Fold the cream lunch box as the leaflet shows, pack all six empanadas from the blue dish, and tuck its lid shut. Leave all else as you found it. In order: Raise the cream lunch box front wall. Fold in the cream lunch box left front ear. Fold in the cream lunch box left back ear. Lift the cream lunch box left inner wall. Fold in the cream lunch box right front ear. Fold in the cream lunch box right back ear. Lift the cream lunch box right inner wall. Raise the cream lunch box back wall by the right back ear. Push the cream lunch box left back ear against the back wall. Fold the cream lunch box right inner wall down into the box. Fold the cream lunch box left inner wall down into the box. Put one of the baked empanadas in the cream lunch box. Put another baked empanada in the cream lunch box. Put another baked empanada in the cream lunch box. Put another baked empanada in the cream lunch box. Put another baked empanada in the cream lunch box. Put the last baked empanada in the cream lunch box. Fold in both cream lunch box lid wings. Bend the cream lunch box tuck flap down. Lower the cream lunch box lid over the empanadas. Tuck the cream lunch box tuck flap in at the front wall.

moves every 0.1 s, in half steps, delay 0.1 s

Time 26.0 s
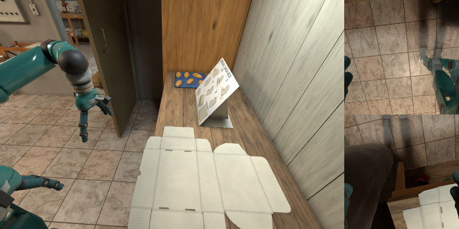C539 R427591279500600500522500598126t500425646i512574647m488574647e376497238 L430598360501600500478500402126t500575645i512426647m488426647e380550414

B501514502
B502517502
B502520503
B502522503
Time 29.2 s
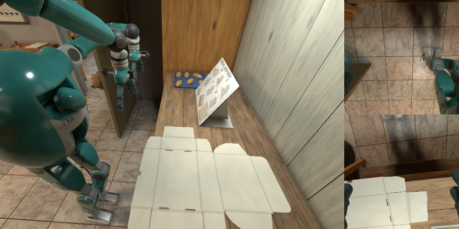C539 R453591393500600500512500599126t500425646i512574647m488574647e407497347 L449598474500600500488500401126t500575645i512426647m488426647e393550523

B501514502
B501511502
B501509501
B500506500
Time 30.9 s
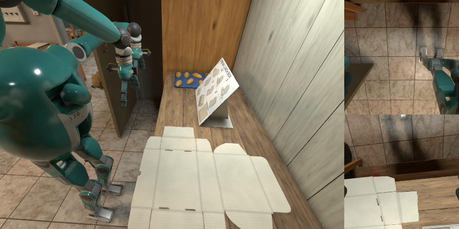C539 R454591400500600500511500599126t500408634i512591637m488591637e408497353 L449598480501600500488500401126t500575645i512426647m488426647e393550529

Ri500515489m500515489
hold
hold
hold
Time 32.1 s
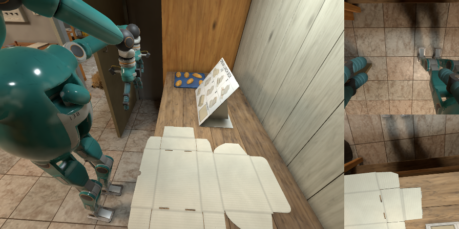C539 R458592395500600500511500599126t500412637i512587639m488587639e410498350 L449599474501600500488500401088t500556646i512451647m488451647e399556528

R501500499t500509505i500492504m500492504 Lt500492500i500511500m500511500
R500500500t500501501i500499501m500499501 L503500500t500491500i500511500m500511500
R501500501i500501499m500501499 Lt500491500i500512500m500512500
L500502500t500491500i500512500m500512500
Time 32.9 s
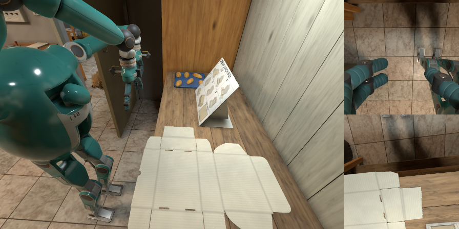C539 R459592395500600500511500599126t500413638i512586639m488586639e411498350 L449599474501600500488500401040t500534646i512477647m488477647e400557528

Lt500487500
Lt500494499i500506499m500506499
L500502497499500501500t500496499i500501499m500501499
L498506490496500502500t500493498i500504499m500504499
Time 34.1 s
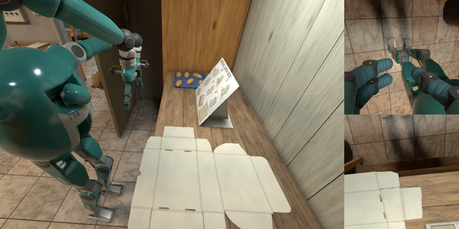C539 R459592395500600500511500599126t500413638i512586639m488586639e411498350 L443607451487593465488464408024t500521646i512481646m488481646e402564528

L473510409454496520500e508534497
L473498403451492523500e507536496
L472494402447488527500e505540494
L477482404446482528500e503540494
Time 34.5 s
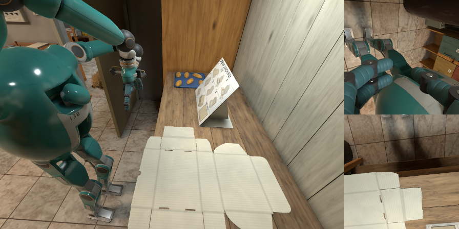C539 R459592395501600500511500599126t500413638i512586639m488586639e410498350 L437607429475570433501431427024t500521646i512480646m488480646e404572526

L483478407447478533500e504546493
L492470413447474535500e503548491
L502466419449468540500e500552489
L515472429453464547500e500554489
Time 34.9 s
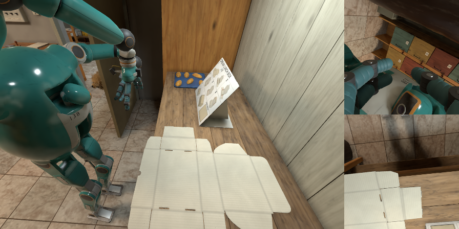C539 R459592395500600500511500599126t500413638i512586639m488586639e411498350 L435599406478526406540414467024t500521646i512480646m488480646e405583524

L527476440458460551500e498552487
L537488449463458553500e495552485
L544500459471456557500e495554482
L553512467475454564500e497550480
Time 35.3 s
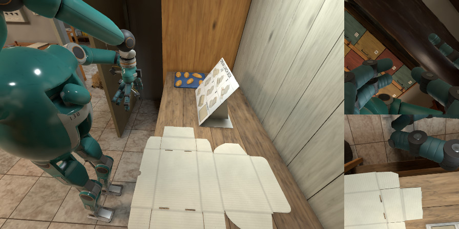C539 R459592395500600500511500599126t500413638i512586639m488586639e410498350 L444596395506496400578438507024t500521646i512480646m488480646e405594521

L560524471479456571500e504548476
L564524475484458575500
L566524480483460583500
L566526483481460587500e527528468
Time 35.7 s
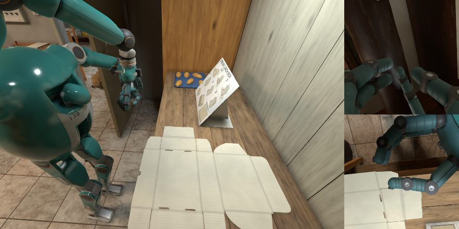C539 R459592395500600500511500599126t500413638i512586639m488586639e411498350 L457601390535496406593486535024t500521646i512480646m488480646e407604515

L559530484483462585500
L549534486481464584500
L535542486483464583500e533518462
L522548488485466580500e536510462
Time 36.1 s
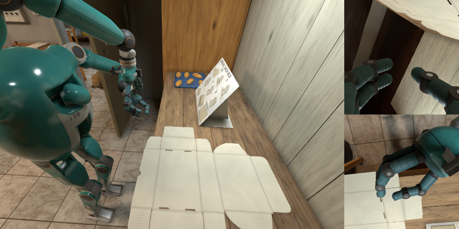C539 R459592395500600500511500599126t500413638i512586639m488586639e411498350 L469610387557518420563554557024t500521646i512480646m488480646e414609507

L511552488488466577500e534510461
L498556490491466574500e533512459
L487552493496466568500e531508461
L479550496500468564500e529506461
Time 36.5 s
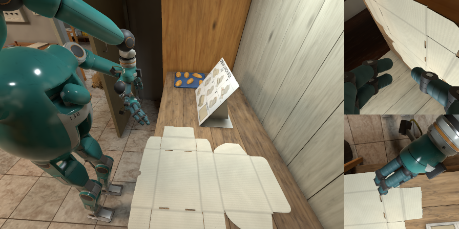C539 R459592395500600500511500599126t500413638i512586639m488586639e411498350 L469622385559543432516577562024t500521646i512480646m488480646e421612498

L470546499500468558500e527504462
L465546502503468552500e526504464
L463538504507472548500e526504464
L463530507510474542500e522500465
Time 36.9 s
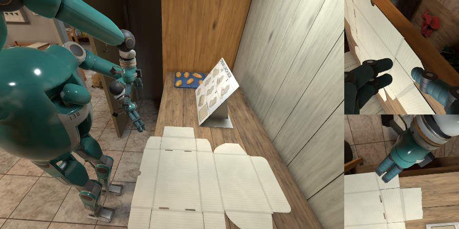C539 R459592395500600500511500599126t500413638i512586639m488586639e411498350 L460633386548570448465570562024t500521646i512480646m488480646e426613490

L462528511512474536500e520500467
L464522512512476531500e519500471
L465520514512478525500e516500474
L469514512512482522500e515498476
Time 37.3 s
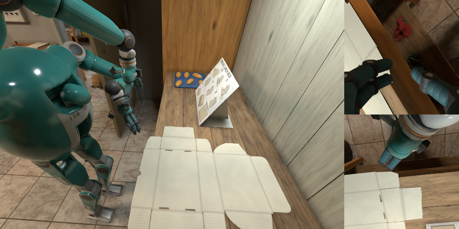C539 R459592395500600500511500599126t500413638i512586639m488586639e411498350 L452638389540584463441554559024t500521646i512480646m488480646e430613483

L472510512510484518500e512498478
L478508512510486515500e509500481
L482504510509490511500e509498484
L487502507507492507500
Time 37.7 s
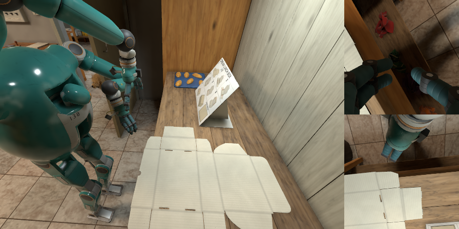C539 R459592395500600500511500599126t500413638i512586639m488586639e411498350 L447640392533590472430543557024t500521646i512480646m488480646e432612479

L492502506506494505500
L494502503
L499500501501498501500
L499500501
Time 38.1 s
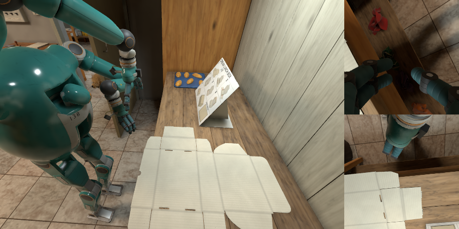C539 R459592395500600500511500599126t500413638i512586639m488586639e411498350 L446640393532591475427541556024t500521646i512480646m488480646e433613478

hold
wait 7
R500502503503498500500
R499506513507494501500
R498512523513490504500
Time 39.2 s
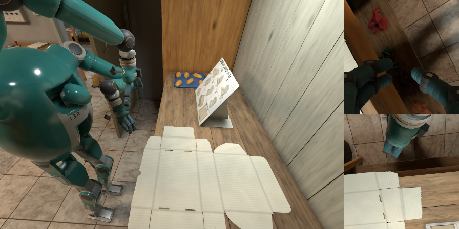C539 R459593396500600502509498600126t500413638i512586639m488586639e411498349 L446640393532591475427541556024t500521646i512480646m488480646e433613478

R498514531519486504500e518514490
R501514540524484504500e519516488
R500514550530482501500e525520479
R500516555535480500500e533528471
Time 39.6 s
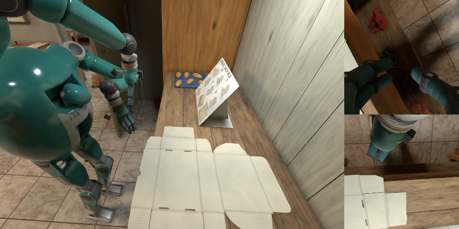C539 R458595404497599517499483599126t500413638i512586639m488586639e416502346 L446640393532591475427541556024t500521646i512480646m488480646e433613478

R505508559540478499500e534532466 L500498500
R509502563544478494500e537538464
R515498563546480492500e538544459
R522492562551484487500e540550455
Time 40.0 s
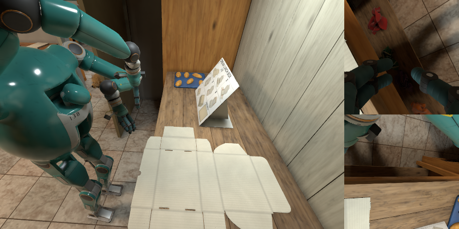C539 R460597420494587549481451585126t500413638i512586639m488586639e424511339 L446640393532591475427541556024t500521646i512480646m488480646e433613478

R534482557552490483500e538554451
R545478545552496477500e537562449
R559472534550502473500e532566445
R571470518546510469500e528570444
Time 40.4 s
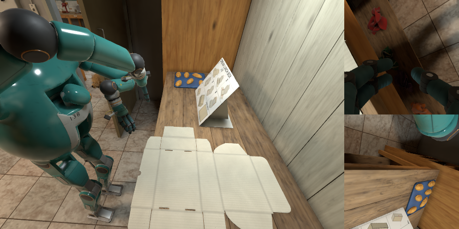C539 R470591431504562578467427560126t500413638i512586639m488586639e432523328 L446640393532591475428541556024t500521646i512480646m488480646e433612478

R585478495540518466500e527578440
R597480473531526464500e519580436
R603492452523532464500e512582437
R608504429515540464500
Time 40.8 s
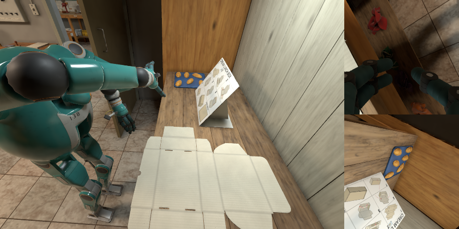C539 R489587428529540587457424549126t500413638i512586639m488586639e436540315 L446640393532591475427541556024t500521646i512480646m488480646e433613478

R608520406502544469500e498584438
R606534385494548475500e493584441
R600546371484548479500e489578448
R591554360474550487500e485572455
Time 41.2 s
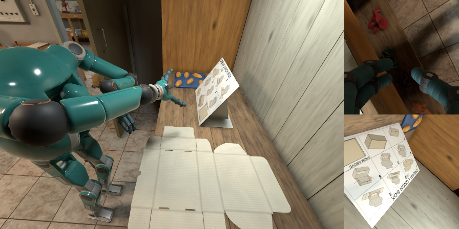C539 R516593401567530567463435566126t500413638i512586639m488586639e435558302 L446640393532591475427541556024t500521646i512480646m488480646e433613478

R583558350467550494500e485564464
R573558349463548504500e487554476
R561558354462546514500e491544489
R547552363461540521500e497534500
